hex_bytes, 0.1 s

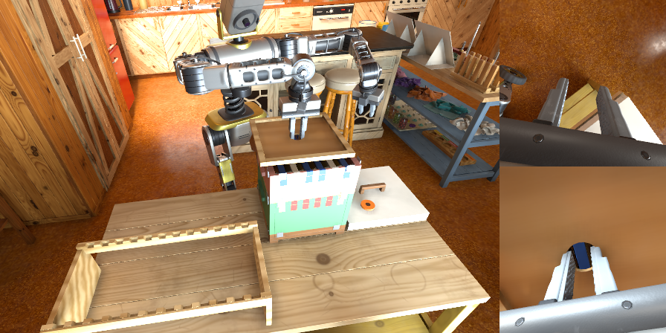R 129 463 744, 0 100 0, -99 0 -13, 21. L 481 575 1091, 24 94 26, 74 -1 -67, 36. Base. Camera 821, -2 62 79, 100 4 0

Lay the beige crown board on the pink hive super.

7FE79F829800800800AF9800800800800800800AC3800800800
